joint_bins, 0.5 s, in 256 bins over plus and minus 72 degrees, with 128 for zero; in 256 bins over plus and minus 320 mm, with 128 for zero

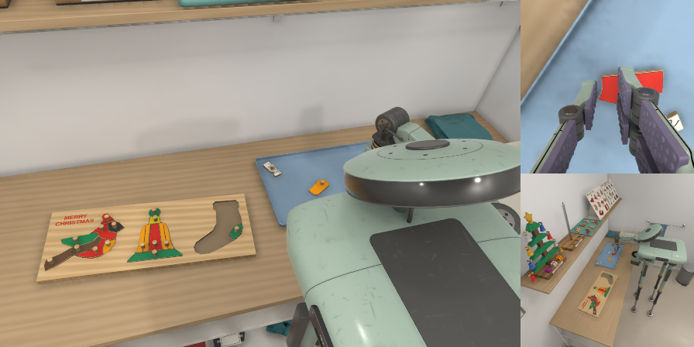R joints 99 100 -73 119 -72 99 -106, 542 -245 70, 0 1 -100, 78 63 1, 19. Torso joints 505. Base. Camera -183 368 976, 66 -22 -72, -26 -96 6

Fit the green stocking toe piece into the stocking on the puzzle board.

128 130 117 93 121 126 95 40 128 128 128 128
